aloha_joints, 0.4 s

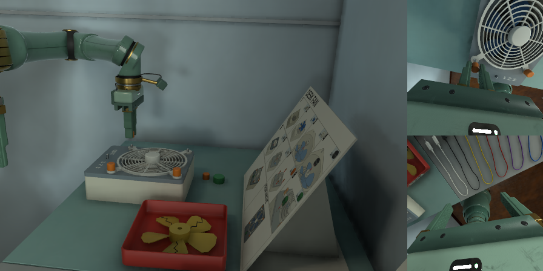R joints 126 29 -98 110 -102 105 -133, 440 -87 1014, 0 0 -100, 0 -100 0, 110. L joints 111 100 -99 127 123 -110 77, 340 451 899, 0 0 -100, 27 -96 0, 18. Torso joints 239. Base. Camera 861 -351 1205, -34 89 -31, 93 37 3
[1.934, 1.751, -1.736, 2.215, 2.153, -1.913, 1.353, 0.16, 2.199, 0.498, -1.707, 1.924, -1.782, 1.827, -2.327, 1.00, 0.239, 0.000, 0.000, 0.000]

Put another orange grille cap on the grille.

[1.896, 1.746, -1.798, 2.204, 2.041, -1.793, 1.291, 0.00, 2.199, 0.498, -1.708, 1.923, -1.782, 1.827, -2.328, 1.00, 0.239, 0.000, 0.000, 0.000]
